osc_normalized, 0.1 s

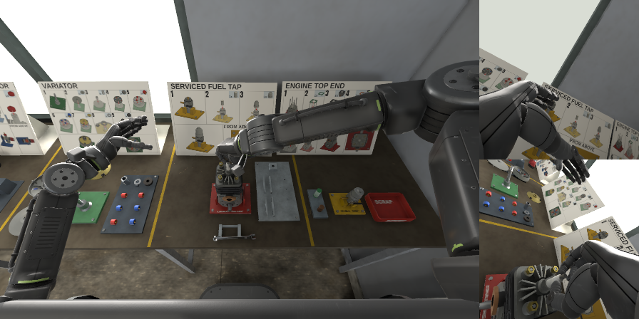R 455 32 213, 0 0 -100, 64 76 0, 3, tips 15 28 90, 15 50 92, 5 37 60, -8 34 54, -18 33 48. L 504 255 298, 38 -90 -22, -92 -35 -17, 81, tips 13 10 103, 18 -89 104, 3 -89 105, -11 -90 102, -24 -88 86. Base. Head 0 53. Camera 128 1 673, 60 0 -80, 0 -100 0

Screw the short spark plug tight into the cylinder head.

[0.000, 0.000, 0.000, 0.000, 0.000, 0.000, 0.84, -0.020, 0.002, 0.001, 0.018, -0.006, 0.001, 0.000, 0.000, 0.000, 0.000, 0.000, 0.000, 0.000, 0.000, 0.000, 0.000, 0.000, 0.000, 0.000, 0.000, 0.000, -1.00, 0.000, 0.000, 0.000, 0.000, 0.000, 0.000, 0.000, 0.000, 0.000, 0.000, 0.000, 0.000, 0.000, 0.000, 0.000, 0.000, 0.000, 0.000, 0.000, 0.000]
